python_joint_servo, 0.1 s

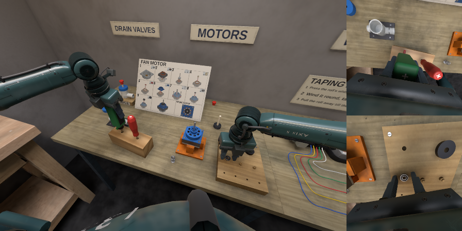R joints 83 41 -101 106 -99 77 -116, 431 -159 44, 0 0 -100, 4 -100 0, 36. L joints 85 66 -79 109 85 -86 27, 467 308 178, 20 -5 -98, -27 -96 0, 42. Torso joints 380. Base. Head 10 41. Camera 113 14 516, 74 13 -66, 17 -99 0
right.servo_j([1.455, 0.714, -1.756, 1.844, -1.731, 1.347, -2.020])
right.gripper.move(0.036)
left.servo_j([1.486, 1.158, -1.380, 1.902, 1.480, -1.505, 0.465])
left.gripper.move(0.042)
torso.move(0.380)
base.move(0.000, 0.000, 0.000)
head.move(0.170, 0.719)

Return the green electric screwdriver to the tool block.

right.servo_j([1.454, 0.715, -1.756, 1.846, -1.732, 1.347, -2.019])
left.servo_j([1.486, 1.159, -1.379, 1.902, 1.481, -1.505, 0.465])
left.gripper.move(0.032)
